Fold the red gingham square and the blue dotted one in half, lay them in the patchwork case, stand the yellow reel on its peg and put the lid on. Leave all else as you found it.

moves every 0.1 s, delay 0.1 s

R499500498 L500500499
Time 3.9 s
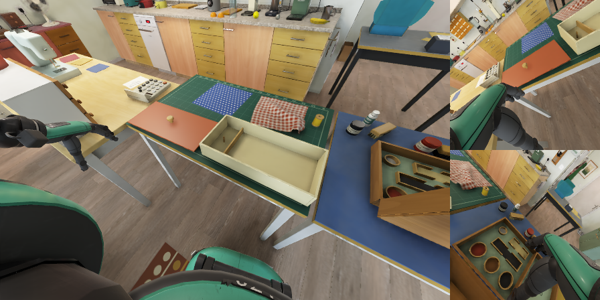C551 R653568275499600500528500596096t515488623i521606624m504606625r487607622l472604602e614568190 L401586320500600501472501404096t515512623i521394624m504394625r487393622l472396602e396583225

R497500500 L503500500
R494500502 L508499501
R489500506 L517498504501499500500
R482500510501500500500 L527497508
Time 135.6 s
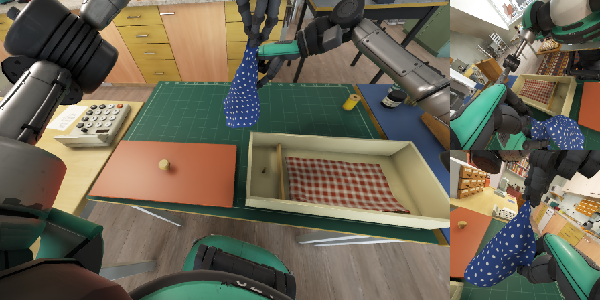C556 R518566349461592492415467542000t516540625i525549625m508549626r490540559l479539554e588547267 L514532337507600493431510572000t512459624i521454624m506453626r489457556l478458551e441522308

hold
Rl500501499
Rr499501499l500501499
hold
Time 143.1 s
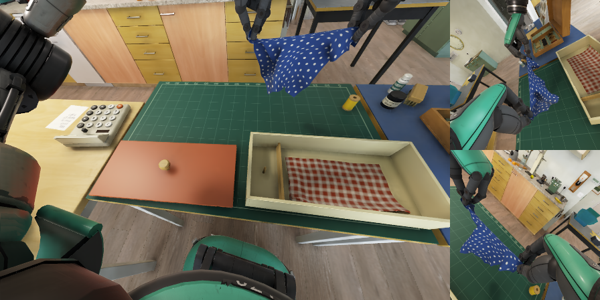C556 R566533341489599503483495598000t518541625i526550625m507547625r490543556l478541551e613522246 L514534351506600501402506482000t512459624i521453625m506453626r489457556l478458551e422521305

R508500497 L491501500
hold
Ri494488495 L496501500500500501500
hold
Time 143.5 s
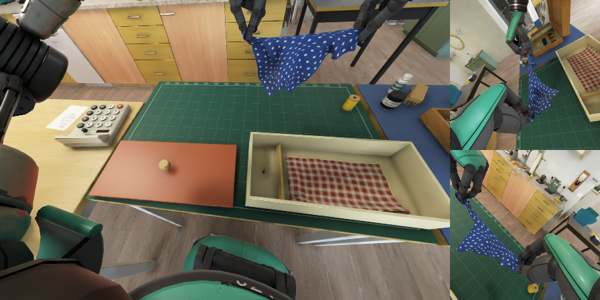C556 R569533341489599503483495598000t518541625i526551626m507547625r490543556l478541551e614523245 L511534351506600501402506482000t512457624i522452625m506452626r489457556l478458551e421522304

hold
hold
Ri497486494
hold
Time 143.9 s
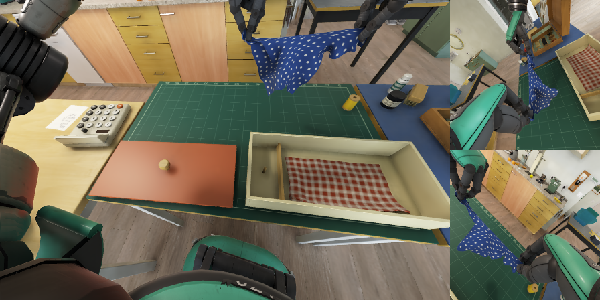C556 R569533341489599503483495598000t518541625i524553626m507547625r490543556l478541551e614523245 L511534351505600501402505482000t512457624i522452625m506452626r489457556l478458551e421522304

hold
hold
hold
hold
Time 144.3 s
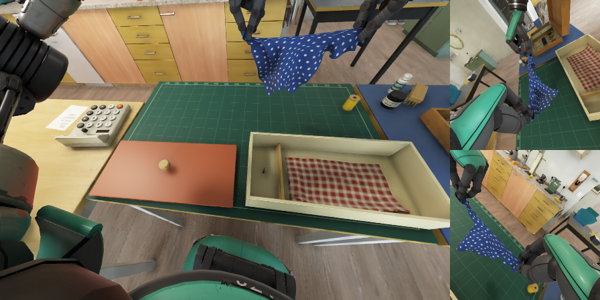C556 R569533341489599503483495598000t519542624i526552626m507545625r490543556l478541551e614523245 L511534351505600501402505482000t512457624i522452625m506452626r489457556l478458551e421522304

R504500498 L496500499
R507500497 L493500500
R508500497 L491501500e500499500
R508501497 L491501500
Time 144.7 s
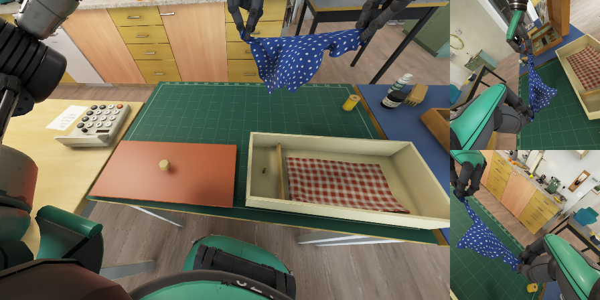C556 R570533340489599503483495598000t519542624i527552626m507545625r490543556l478541551e614523245 L510534351505600501402505482000t512457624i522452625m506452626r489457556l478458551e420522304

R507501498t499523490
R505500498
hold
hold
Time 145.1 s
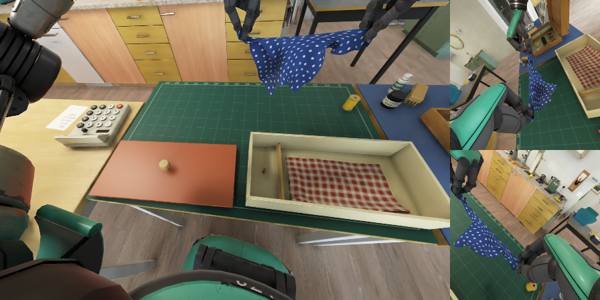C556 R572533340489599503483495598000t519542624i527552626m507545625r490543556l478541551e615523244 L508534351505600501402506482000t513457624i522452625m506451626r489457556l478458551e419521303

hold
hold
hold
hold
R496500500 L503501499
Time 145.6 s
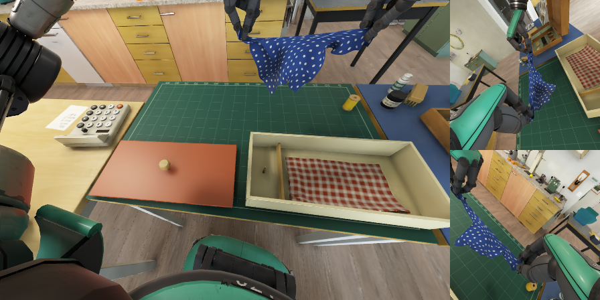C556 R572533340489599503483495598000t519542624i527552626m507545625r490543556l478541551e615523244 L508534351505600501402505482000t513457624i522452625m506451626r489457556l478458551e419521303

R490500501 L509500497
R486500501e493498511 L513500496
R484500501e493496510 L515500496
R484500501i494487495 L515501495
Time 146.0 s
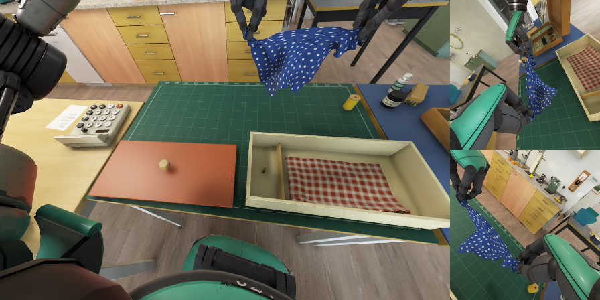C556 R568533341489599503483496599000t519542624i526552626m507545624r490543556l478541551e614522245 L512534351505600501402505482000t513457624i522452625m506452626r489457556l478458551e421520304

R485500501 L514500495
R490501500 L508500497
Rm498491495 L503500498
Ri496486494
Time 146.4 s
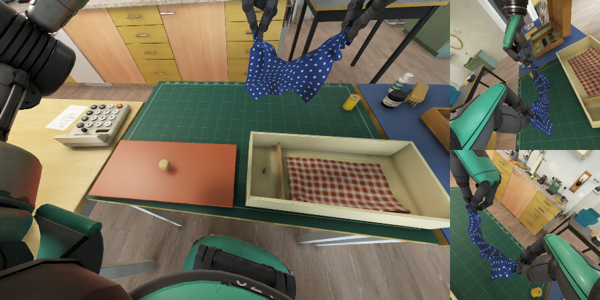C556 R563533342489599503483496598000t519542625i524552626m507545624r490543556l478541551e612521248 L517534350505600501402505481000t513457624i522452625m506452626r489457556l478458551e425520305

hold
hold
hold
hold
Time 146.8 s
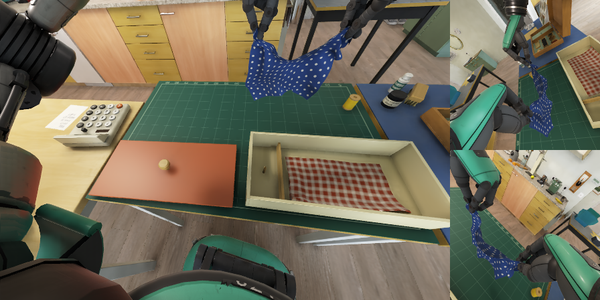C556 R563533342489599503483495598000t518545624i526552626m505539621r490543556l478541551e612521248 L517534350505600501402505482000t513457624i522452625m506452626r489457556l478458551e425520305

hold
hold
hold
hold
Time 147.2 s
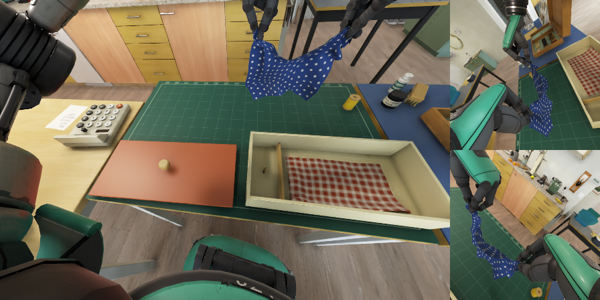C556 R563533342489599503483495598000t518545624i526552626m505539621r490543556l478541551e612521248 L517534350505600501402505482000t513457624i522452625m506452626r489457556l478458551e425520305

hold
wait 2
R498503499500500501500
R497508501500499502500 L500500499
R495515503500498504500 L500500500
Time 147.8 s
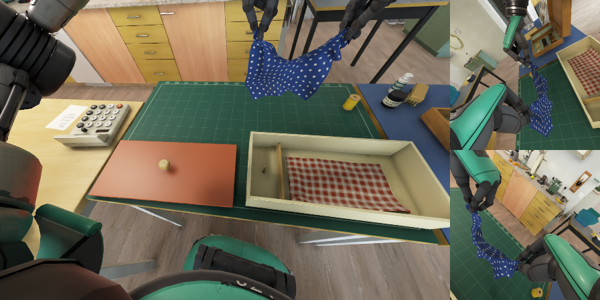C556 R562534342488599503483495598000t518545624i526552626m505539621r490543556l478541551e612521248 L517534350505600501402505482000t513457624i522452625m506452626r489457556l478458551e425520305

R493521504499498506500 L501500501
R492527505499497508500 L501499501
R490530506499496509500 L501499501
R490532507499496509500 L501499501
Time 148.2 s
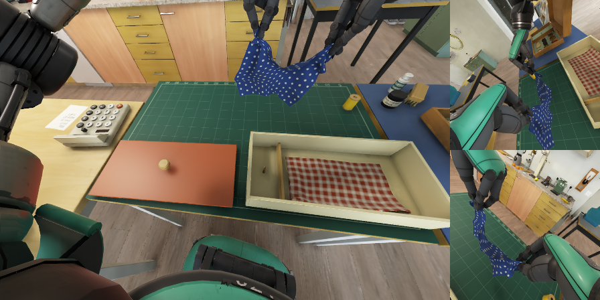C556 R559543344479598501480495598000t518545624i526552626m505539621r490543556l478541551e612526248 L518533351505600501402505482000t513457624i522452625m506452626r489457556l478458551e426520306

R489533507500496509500 L501499501
R489533507500496509500 L501499501
R490532506499496510500e493518507 L501499501
R490531506499496510500 L501499502
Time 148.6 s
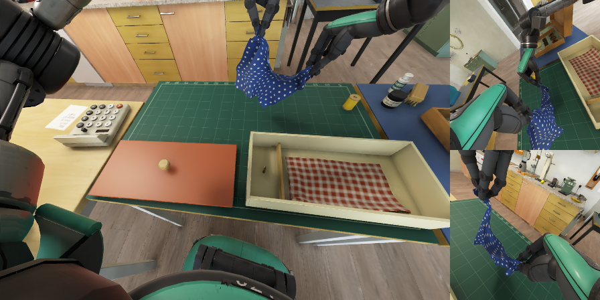C556 R554557348467594498474493596000t517545624i526552626m505539621r490543556l478541551e612535249 L518533352505600501402505482000t513457624i522452625m506452626r489457556l478458551e427520306

R490531507500496509500 L501499502
R490530506500497508500 L501500501
R492525505499498507500 L501500500
R494517503500498505500
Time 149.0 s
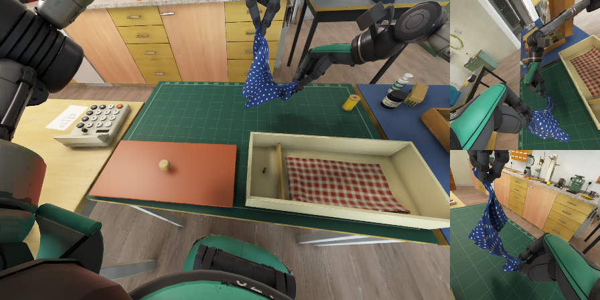C556 R550569351455589495470491595000t517545624i526552626m505539621r490543556l478541551e609543251 L519533353505600501402505482000t513457624i522452625m506452626r489457556l478458551e428519306

R496511501500498503500 L500500499
R497505499
hold
hold
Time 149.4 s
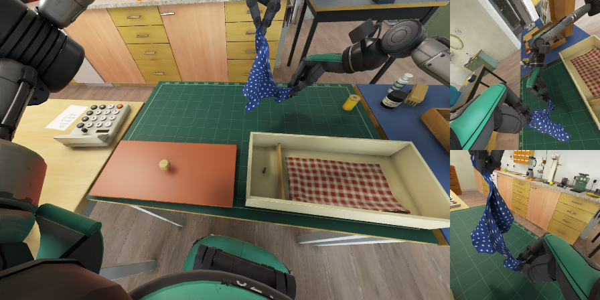C556 R548573352452587493469490594000t517545624i526552626m505539621r490543556l478541551e607546252 L519533354505600501402505482000t513457624i522452625m506452626r489457556l478458551e429519306

hold
R500500499
hold
hold
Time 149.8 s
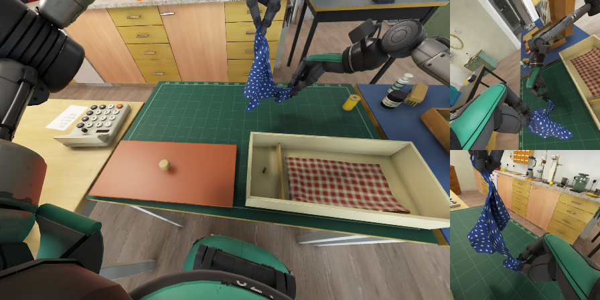C556 R549573352452587493469490594000t517545624i526552626m505539621r490543556l478541551e607546252 L519533354505600501402505482000t513457624i522452625m506452626r489457556l478458551e429519306

hold
Rt500517492i495489496m500500499
Rt499501498i497501499m501514503r500500503l501499503
Rt498481501i500518501m502530505r500497505
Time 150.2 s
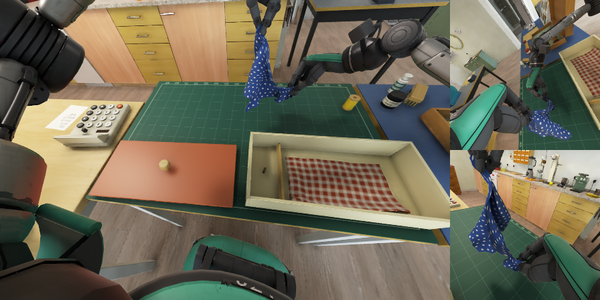C556 R549573352452587493469490594000t517546623i526553626m505540621r490543556l478541551e607546252 L519533354505600501402505482000t513457624i522452625m506452626r489457556l478458551e429519306

Rt498474502i499522499m501534505r500498505l500499505
Rt496468502i498517498m501530503l500499503
Rt499485500i498510499m500513500r500500502
Rt500495500i499504500m500504500r500500502l500500502
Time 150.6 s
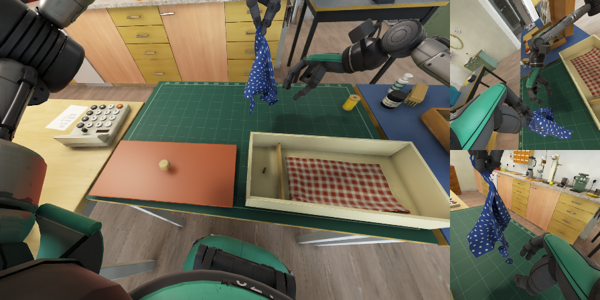C556 R549573352452587493469490594042t515518625i524574625m506576625r490541562l478540556e607546252 L519533354505600501402505482000t513457624i522452625m506452626r489457556l478458551e429519306

Ri500501500m500499500r500500502l500500502
Rt500501500m500499500r500500502
Rr500500502l500500501
Rl501500501
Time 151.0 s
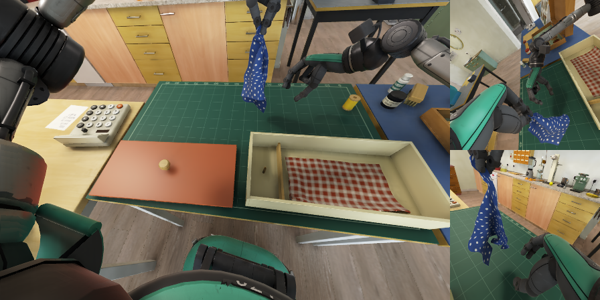C556 R549573352452587493469490594044t515517625i523576625m506577625r490541564l478540558e607546252 L519533354505600501402505482000t513457624i522452625m506452626r489457556l478458551e429519306

R500500498r500499501
R501500498
hold
R501500499
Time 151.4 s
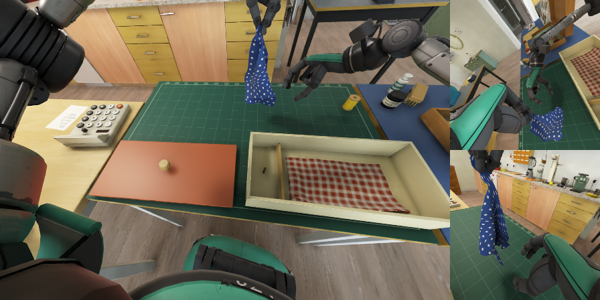C556 R549573352452587493469490594044t515517625i523576625m506577625r490540566l479540559e608546252 L519533354505600501402505482000t513457624i522452625m506452626r489457556l478458551e429519306

hold
R502500498
R504499498
R508498497
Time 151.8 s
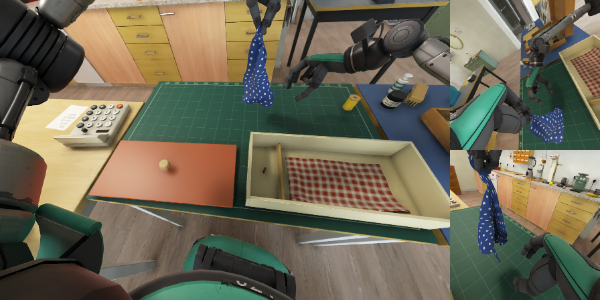C556 R550573352452587493469490594044t515517624i523576625m506577625r490540566l479540559e608546251 L519533354505600501402505482000t513457624i522452625m506452626r489457556l478458551e429519306

R513497496
R518496495
R523495494
R524495494
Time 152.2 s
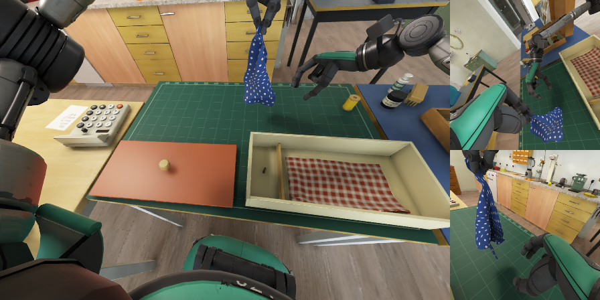C556 R556572351452587493469490594044t515517624i523576625m506577625r490540566l479540559e609546250 L519533354505600501402505482000t513457624i522452625m506452626r489457556l478458551e429519306

R522495494
R518496495e501496501
R512497496
R507498497
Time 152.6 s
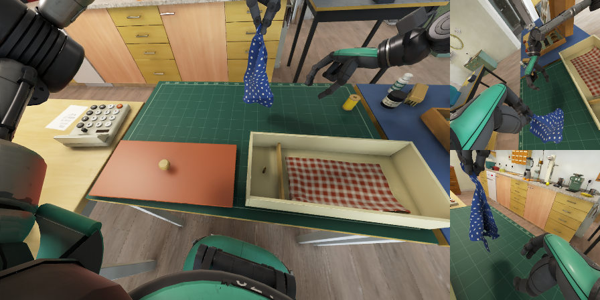C556 R565570349452587493469490594044t515517624i523576625m506577625r490540566l479540559e612545247 L519533354505600501402505482000t513457624i522452625m506452626r489457556l478458551e429519306

R502499498
hold
hold
hold
R496502498499502501500t500502500i500498500m500498500
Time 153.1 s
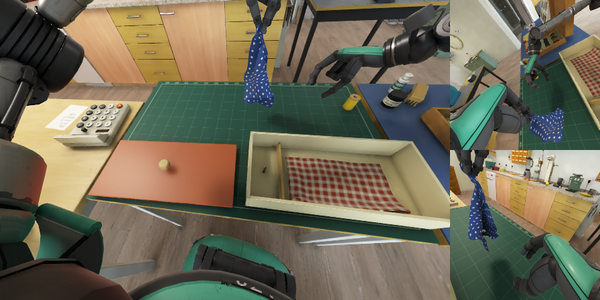C556 R566569349452587493469490594044t515517624i523576625m506577625r490540566l479540559e612544246 L519532354505600501402505482000t513457624i522452625m506452626r489457556l478458551e429519306

R493503498499503503500t500503500i500499500m500499500
R488506497498505505500t501510498i500496499m500496499r500501499l500500499
R483508497497507507500t500501500i501500500m500499500r500500501l500499501
R478511497496509509500t500507499i500496500m500496499r500500499l500499500
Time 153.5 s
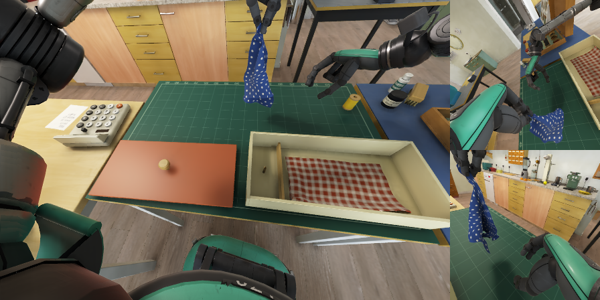C556 R563571349448585494473491596038t515521624i523574625m506575625r490540565l479540559e613545245 L519532354505600501402505482000t513457624i522452625m506452626r489457556l478458551e429519306

R475512496496510510500t499498501i500499501m500499501r500500501l500500501
R473514495496511511500t500504500i499498500m500498500r499500500
R473513496496511511500t500497500i500501500m500500501r500500501
R473512496495510510500t500497500
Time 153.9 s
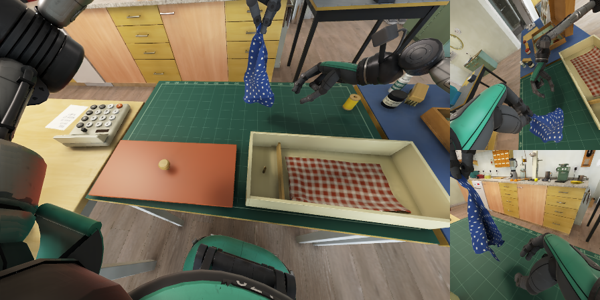C556 R553575348436577497488494599033t515524624i523572625m506572625r490540566l479539560e613549243 L519532354505600501402505482000t513457624i522452625m506452626r489457556l478458551e429519306

R474511497496509509500e494506505
R475510498497507507500e493505507
R476507500498505505500e492505510
R477506501e490505513
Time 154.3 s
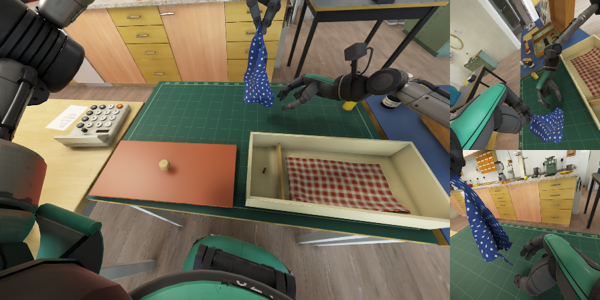C556 R542580348427568502501499600036t515522624i524573625m506572626r490540566l479539560e612552243 L519533354505600501402505482000t513457624i522452625m506452626r489457556l478458551e429519306

R478504502500501501500i500499500
R481502502
R484503501
R489502500
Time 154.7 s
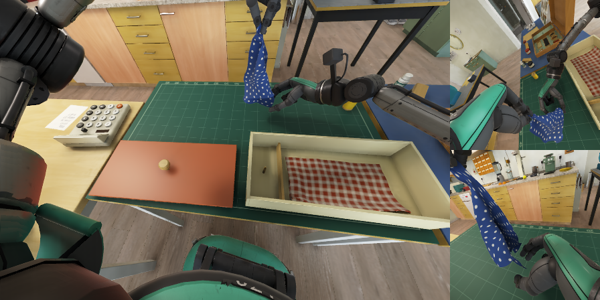C556 R533582349425566503504500600036t515521624i524572625m506572626r490540566l479539560e609553247 L519533354505600501402505482000t513457624i522452625m506452626r489457556l478458551e429519306

R492501500
hold
hold
R499500498
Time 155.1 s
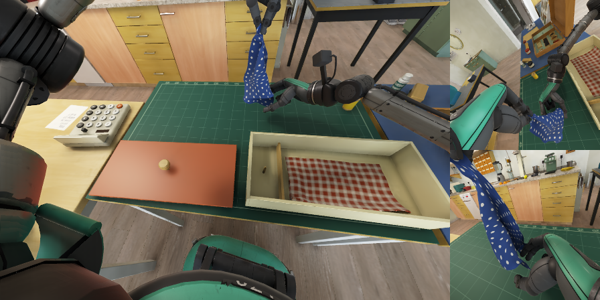C556 R529583350425566503504500600036t515521624i524572625m506572626r490540566l479539560e608553248 L519533354505600501402505482000t513457624i522452625m506452626r489457556l478458551e429519306

hold
R500500498t500502500i500498500m500496500
R502498498t500505500i500495500m500494500
R503495498m500494499
Rt500504500i500495500m500494499
